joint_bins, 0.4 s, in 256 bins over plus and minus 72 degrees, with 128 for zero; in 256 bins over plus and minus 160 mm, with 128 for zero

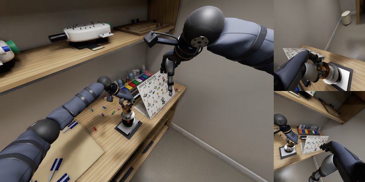R joints 106 42 -76 117 -104 97 -108, 492 -129 527, 0 0 -100, 100 0 0, 96, tips 15 -12 123, 21 106 124, 4 106 125, -13 107 122, -28 104 102. L joints 60 19 -57 65 81 -69 -46, 617 44 231, 0 0 -100, -21 98 0, 17, tips 19 -32 124, 24 -62 125, 5 -68 125, -10 -43 56, -22 -42 51. Torso joints 875. Base. Head -2 41. Camera 135 -3 775, 76 -3 -65, -3 -100 0

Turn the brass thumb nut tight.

128 128 128 128 128 128 128 255 128 128 128 128 128 128 128 128 128 128 128 128 128 128 128 128 128 128 128 128 128 128 65 134 142 132 129 119 130 127 119 130 128 128 128 128 128 128 128 128 128 128 128 128
